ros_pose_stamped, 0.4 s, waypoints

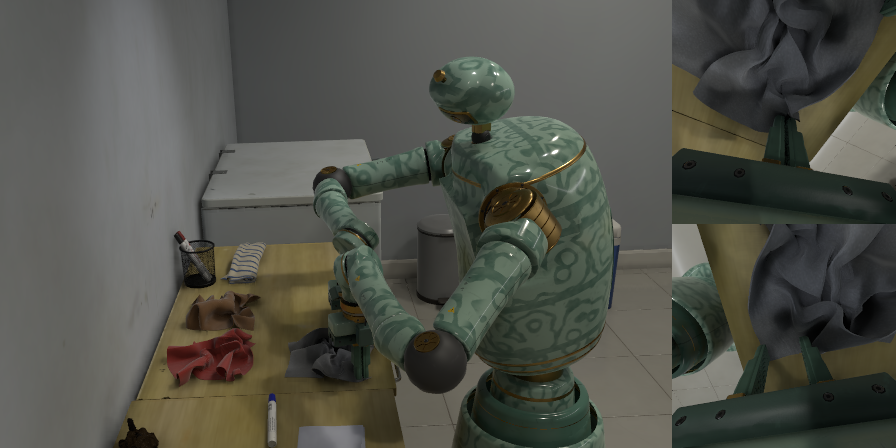R 393 47 767, 0 -1 -100, 99 11 0, 39. L 395 187 764, -1 0 -100, -97 -23 1, 2. Base. Camera 476 1404 1482, -3 -94 -33, -100 4 -3
right_pose: {position: {x: 0.3925, y: 0.0472, z: 0.7672}, orientation: {x: 0.668, y: 0.744, z: -0.003, w: 0.004}}
right_gripper: {position: 0.0390}
left_pose: {position: {x: 0.3951, y: 0.1872, z: 0.7637}, orientation: {x: 0.784, y: -0.621, z: -0.001, w: 0.004}}
left_gripper: {position: 0.0022}
base: {forward: 0.0000, left: 0.0000, turn_left: 0.000}

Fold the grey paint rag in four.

right_pose: {position: {x: 0.3923, y: 0.0476, z: 0.7604}, orientation: {x: 0.668, y: 0.744, z: -0.003, w: 0.005}}
left_pose: {position: {x: 0.3949, y: 0.1877, z: 0.7612}, orientation: {x: 0.784, y: -0.620, z: -0.002, w: 0.004}}
left_gripper: {position: 0.0035}
base: {forward: 0.0000, left: 0.0002, turn_left: 0.000}
